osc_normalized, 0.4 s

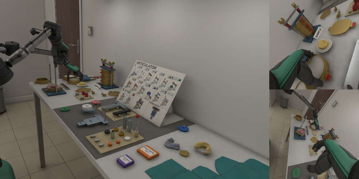R 487 -283 262, -1 0 -100, 58 81 0, 55, tips 15 12 125, 24 81 125, 7 81 126, -10 40 66, -22 39 59. L 747 147 31, 5 8 -100, -84 54 0, 88, tips 15 4 124, 25 -101 125, 6 -96 125, -10 -40 61, -21 -40 55. Base. Camera 119 -1457 513, 58 75 -31, 80 -60 6

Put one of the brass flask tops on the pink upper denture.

[0.000, 0.000, 0.000, 0.000, 0.000, 0.000, -0.13, 0.000, 0.000, 0.000, 0.000, 0.000, 0.000, 0.000, 0.000, 0.000, 0.000, 0.000, 0.000, 0.000, 0.000, 0.000, -0.040, -0.029, 0.086, 0.000, 0.000, 0.000, -0.53, 0.000, 0.000, 0.000, 0.000, 0.000, 0.000, 0.000, 0.000, 0.000, 0.001, -0.006, -0.017, -0.004, -0.006, -0.014, 0.000, 0.000, 0.000]
